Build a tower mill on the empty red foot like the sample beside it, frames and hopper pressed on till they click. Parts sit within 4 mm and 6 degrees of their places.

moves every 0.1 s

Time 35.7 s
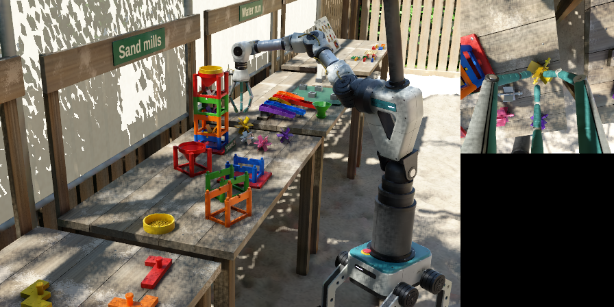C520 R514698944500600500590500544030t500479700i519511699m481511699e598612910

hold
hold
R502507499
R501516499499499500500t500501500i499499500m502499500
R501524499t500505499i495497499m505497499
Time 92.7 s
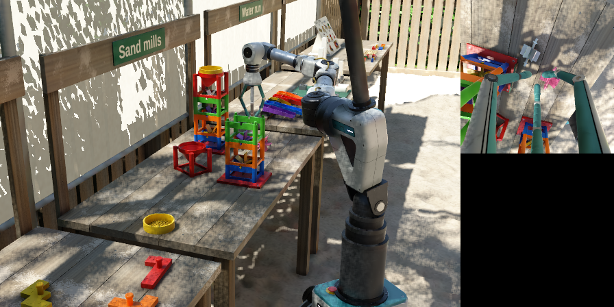C520 R524692898501600498584499446028t500478699i517510699m483510699e599632847

R476534541
R484530527
R492523514501499501500
R497514505501499501500
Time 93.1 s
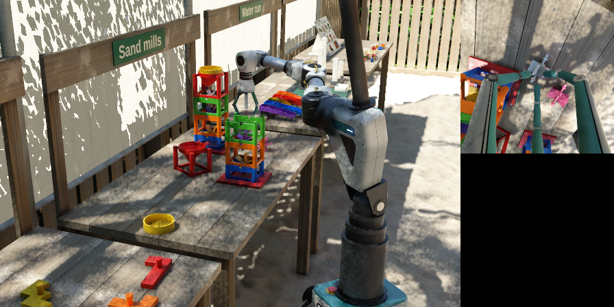C520 R519703908501600499585499448030t500478699i519511699m482510700e588636849

R500507501
hold
hold
hold
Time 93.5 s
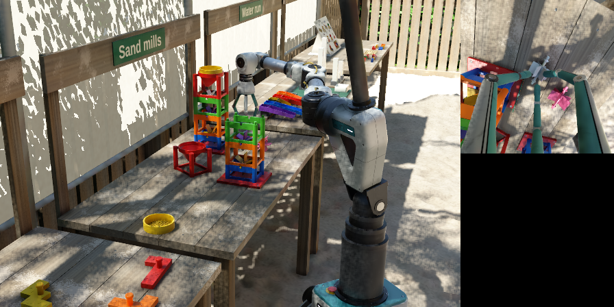C520 R518704908500600499586500448030t500478699i519511699m482510700e588637849

R500503501
R499508503
R498511504
R497513504t500502500i499499500m501499500
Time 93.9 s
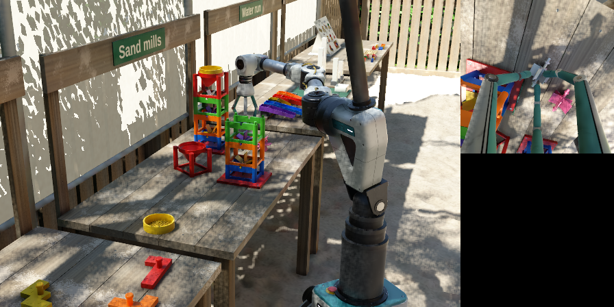C520 R518707909500600499586500448030t500478699i519511699m482510700e587638850

R498517502t500504499i495497498m506497498
R499522501t500502500i498499500m502499500
R501522500t500504501i497498501m503498501
R501518499t500503501i498499501m502499501
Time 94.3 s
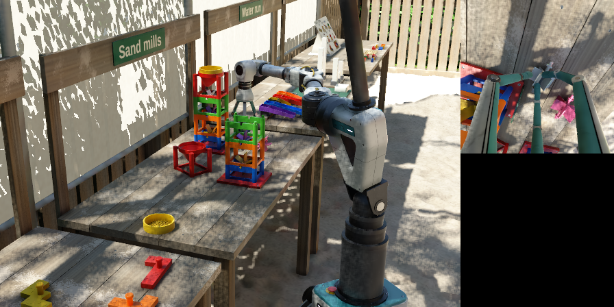C520 R517714910500600499586500448021t500483700i515509700m486508700e585640850

R501510499t500505500i496498500m504498500
Rt500506500i495497500m505497500
Rt500506500m504497500
Rt500506500i495497500m504497500
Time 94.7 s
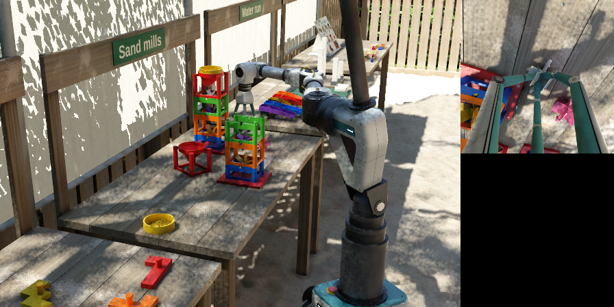C520 R517716909500600499586500448012t500490700i511507700m489507700e585641850

Rt500501500i495497500m505497500
Ri494497499m506496499
Ri494496499m507496499
Ri493496499m507496499
R501494499m507496499
R501482499t500502499i493496499m507495499e495498500
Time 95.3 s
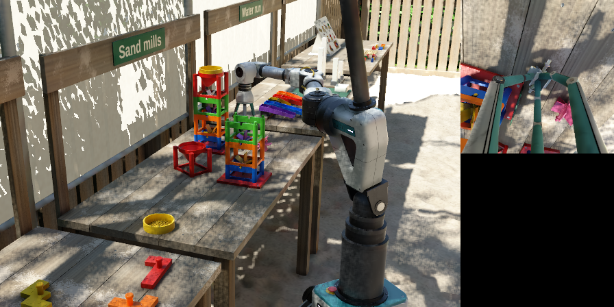C520 R517715910500600499586499448006t500488701i506505700m494505700e585641850

R502465496500499500500t500507498i495496497m505496497e497490499
R505447490t500512496i488493494m512493494e502482498
R508439480500499500500t500517493i481489489m519489489e511477497
R512438469500499500500t500517493i480488490m520488490e519477496
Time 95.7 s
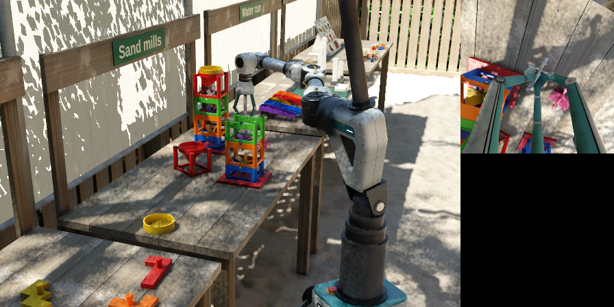C520 R518702907500600500586500449000t500492699i504503699m496503699e588636849

R516444458500498500500m520488490e528481494
R519451450500498500500e533485492
R520458444500497500500e535488491
R520462441e533490491
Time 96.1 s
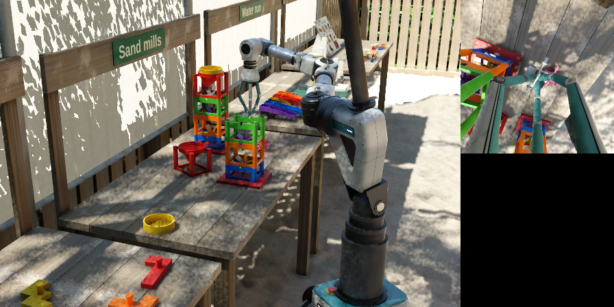C520 R523685892500600501587500451000t500492699i504503699m496503699e600629846

R519464439499497500500e529492491
R517464438e524492491
R515464437499497500500e519492492
R512464437499497500500e514491493
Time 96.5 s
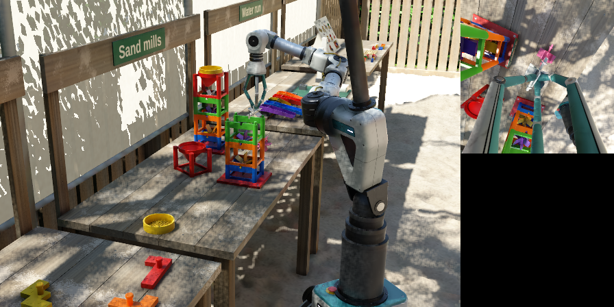C520 R529673872500600501589501454000t500492699i504503699m496503699e611626843

R510464437499497500500e509490494
R506464437499497500500e503488496
R502464437e497486498
R499464437499497499500e492484499
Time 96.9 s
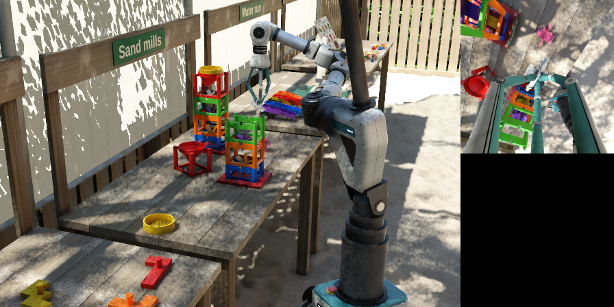C520 R530661851500600501590501457000t500492699i504503699m496503699e614622841

R496465437e486482501
R492465438499497500500
R487465438499497500500
R484465439499497500500
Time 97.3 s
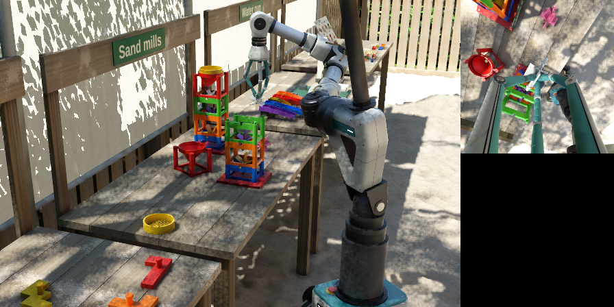C520 R528650831500600501591501460000t500492699i504503699m496503699e609615840

R481466439499497500500
R480468439
R480479440499498500500
R481499442499498500500
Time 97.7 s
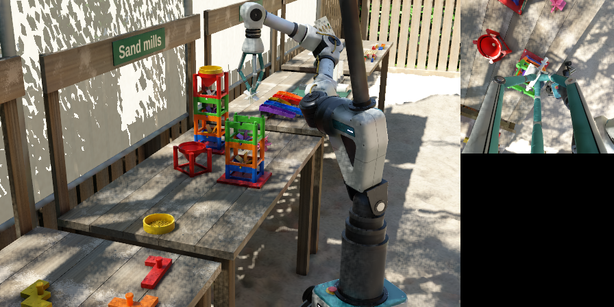C520 R521640811500600501593500462000t500492699i504503699m496503699e597604839

R485521453499498500500
R491539470
R497542485
R500534494
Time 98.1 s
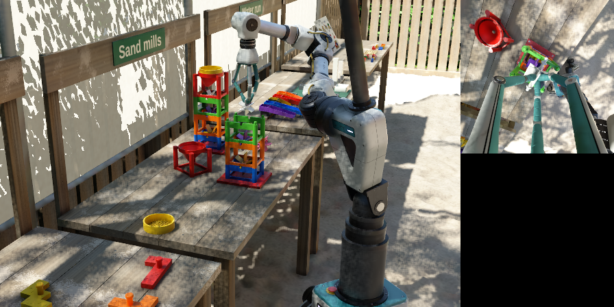C520 R516649799500600501593500464000t500492699i504503699m496503699e591603840

R501522497
R501512499t500516494
R501506500
hold
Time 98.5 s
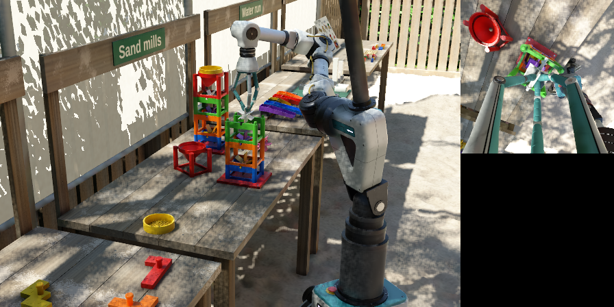C520 R516656798500600500593500464000t500492699i504503699m496503699e591606841

hold
hold
R501501498499499500500
R499503497
R499506497498500500500
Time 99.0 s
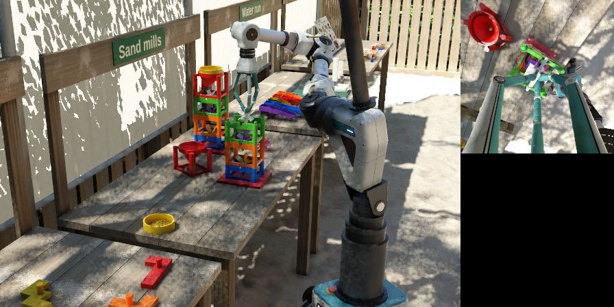C520 R516657798500600500593500464000t500492699i504503699m496503699e591606842

R500507498
R501509499
R502510499500500501500t500512495i485491493m515491493
R501509500t500504499i495497498m505497498
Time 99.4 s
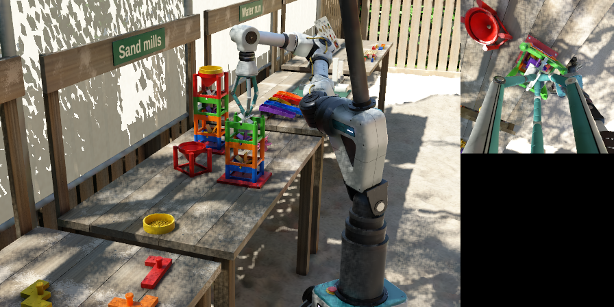C520 R516660797500600498593499464000t500492699i504503699m496503699e591608842

R501506500t500499500i501500500m499500500
Rt500499500i501500500m499500500
Rt500499500i501501500m499501500
Rt500498500i502501500m498501500
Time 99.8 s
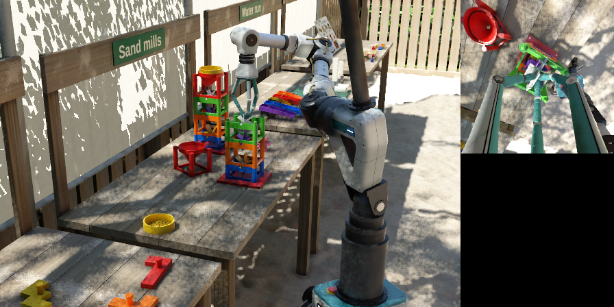C520 R516662798500600499593500464003t500490699i506504699m494504700e592608842

Rt500495500i506503500m494503500
Rt500489500i511505500m489506500
Ri510505500m489505500
hold
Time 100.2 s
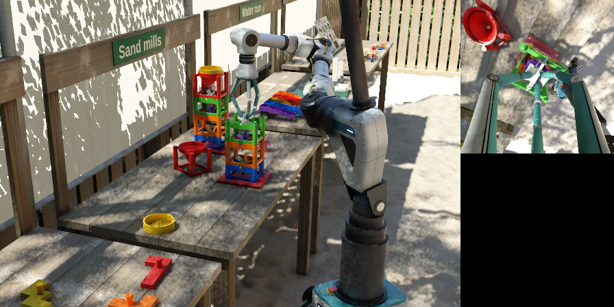C520 R516662798500600499593500464025t500480699i516509699m484509699e592608842

Ri503502500
R501492499i502502500m498501500
R501479500m499501500
R490470504500503500500t500494500i505503500m495503500
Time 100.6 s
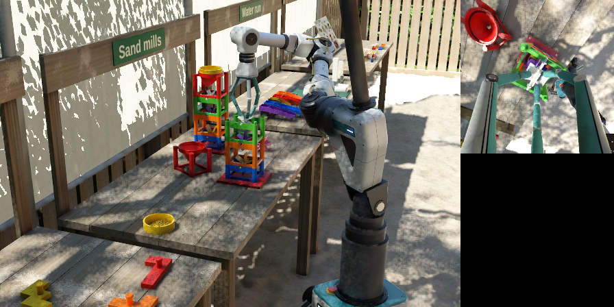C520 R516660797500600498593500464031t500479699i519511699m481511700e591607842

R472468512501508500500t500490500i508504500m492505500
R453476519500513500500t500495500i504502500m496503500
R441487524500516499500t500494500i506503500m495503500e460474490
R436495527500518500500m496502500e457476488
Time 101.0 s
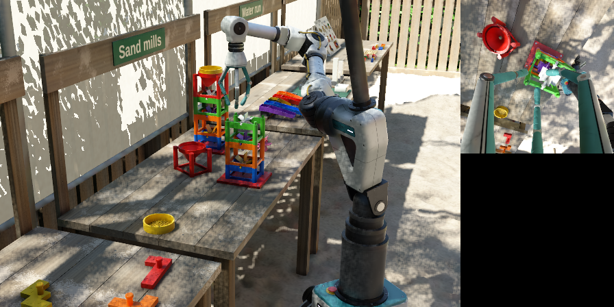C520 R503651803500600498588499453047t500470699i526515699m474515700e582601840

R435500528501518500500t500491500i508505500m492505500
R435506528501518501500t500497500i503502500m496502500
R436514527501518501500t500493500i506504500m494504500
R441525525501517501500t500496500i504502500m496502500
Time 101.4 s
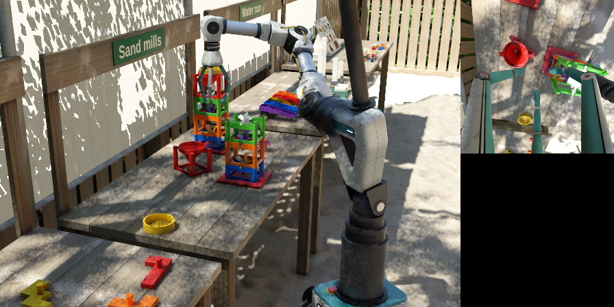C520 R481653812501600498577498436063t500462699i533519699m467519700e566596837

R448538522501515501500t500491500i508504500m492504500
R457550518501512501500t500497500i503502500m497502500
R468559514501509501500t500493500i506504500m494504500
R478563510501506501500t500496500i504502500m497502500
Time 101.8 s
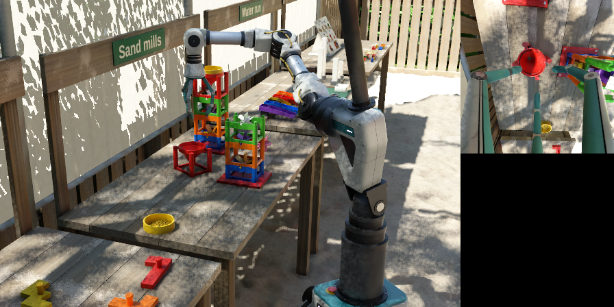C520 R465668819501600499566498425078t500454699i539523699m461523700e553601836

R487562506501504501500t500492500i508504500m492504500
R494553502t500489500i510506500m489506500
R498539500t500485500i513508500m486508500
R500524499t500484500i514508500m486508500
